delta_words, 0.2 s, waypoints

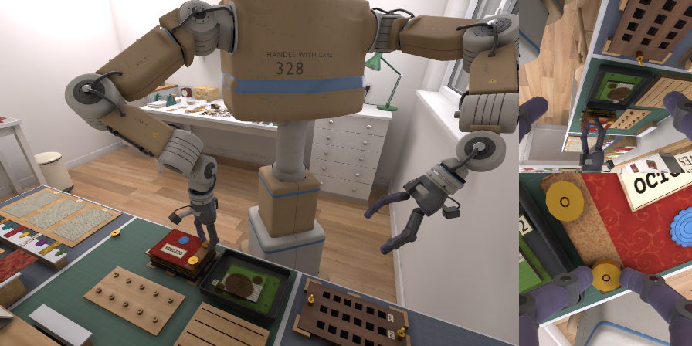R -140 498 508, 0 100 0, -63 0 77, 19, tips 0 -18 145, 0 18 146. L 267 365 418, -57 82 5, -9 0 -100, 95, tips 0 56 146, 0 -55 147. Base. Camera 560, 1 48 88, 100 -1 0

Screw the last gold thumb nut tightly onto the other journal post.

R right 0 cw 28 close 14t500511496i500481493 L right 0 open 1t500500500i500500500 B500500500
